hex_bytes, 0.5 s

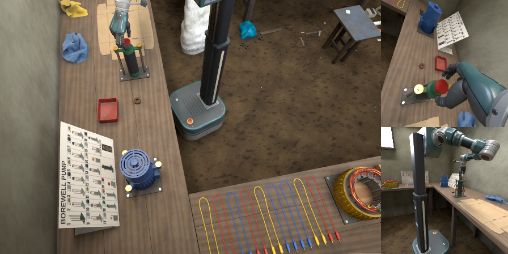R -289 970 929, 1 100 1, -30 1 -95, 58, tips 15 11 124, 24 84 125, 6 83 125, -10 40 66, -21 39 59. Base. Camera 2036, 2 90 43, 100 -3 0

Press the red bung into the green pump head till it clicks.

80077D5B280080080066F800800800800800800800800800800800800800800800800800800
